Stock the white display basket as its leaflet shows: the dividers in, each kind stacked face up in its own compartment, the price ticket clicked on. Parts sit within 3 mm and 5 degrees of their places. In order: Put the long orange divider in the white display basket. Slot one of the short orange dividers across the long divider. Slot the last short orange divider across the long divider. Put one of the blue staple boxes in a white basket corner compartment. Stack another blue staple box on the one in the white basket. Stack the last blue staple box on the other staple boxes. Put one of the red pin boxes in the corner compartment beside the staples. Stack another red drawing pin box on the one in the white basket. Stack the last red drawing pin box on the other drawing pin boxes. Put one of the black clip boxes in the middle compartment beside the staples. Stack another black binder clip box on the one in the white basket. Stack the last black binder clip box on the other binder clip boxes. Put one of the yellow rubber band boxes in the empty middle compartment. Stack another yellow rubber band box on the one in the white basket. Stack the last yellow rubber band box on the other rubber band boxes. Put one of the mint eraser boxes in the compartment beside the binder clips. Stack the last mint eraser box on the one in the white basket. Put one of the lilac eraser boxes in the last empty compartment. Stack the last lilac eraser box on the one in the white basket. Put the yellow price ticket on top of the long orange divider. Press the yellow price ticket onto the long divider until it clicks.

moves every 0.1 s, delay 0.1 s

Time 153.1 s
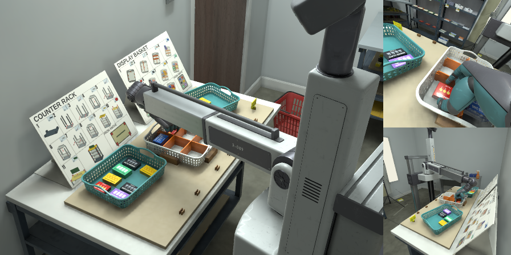C534 R482771649515594531588501453021t515518622i515575623m507533571r493529564l483531556e464722624

Ri500502500l500500502
R500499500m500500502r500500501l500500502
hold
R500498500t500498500i500502500
hold
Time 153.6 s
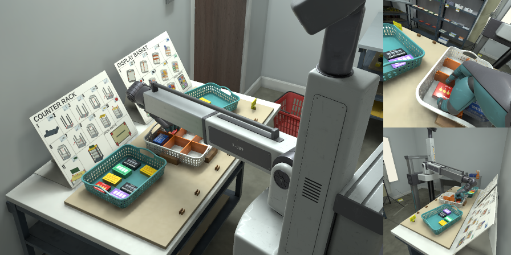C534 R482771649515594531588501453021t515518622i515576623m507533574r492529568l482531560e464721624

Ri500502500
Ri500502500
hold
R500499501i500503500
R500494501
R500487500t500498500
